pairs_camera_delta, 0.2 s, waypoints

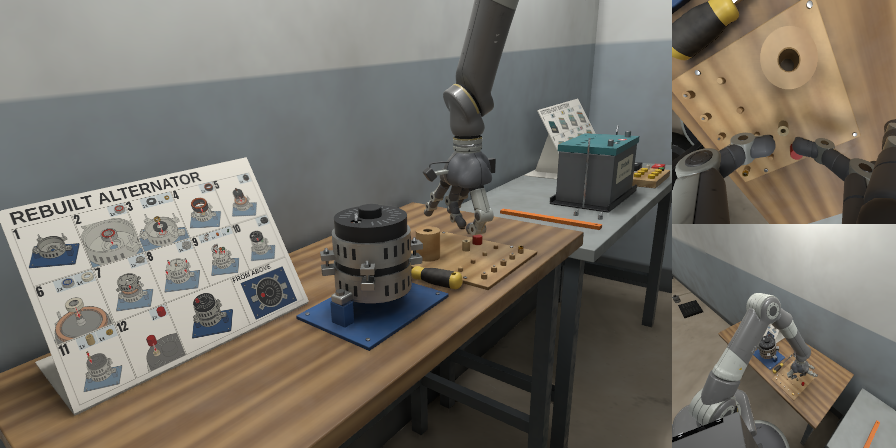R 288 12 1124, 7 95 31, -29 -28 92, 20, tips 0 -23 158, 30 125 157, 0 20 160, -30 122 159. Base. Camera 433, -7 -95 -31

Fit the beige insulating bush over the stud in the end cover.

position x=+0 y=+11 z=+3 rotation rx=+0.1 ry=-0.1 rz=+0.0 grip=+1 thumb thumb_x=+0 thumb_y=+0 thumb_z=+0 index index_x=+0 index_y=+0 index_z=+0 middle middle_x=+0 middle_y=+0 middle_z=+0 ring ring_x=+0 ring_y=+3 ring_z=-3 | base forward=+0 left=+0 turn_left=+0.0
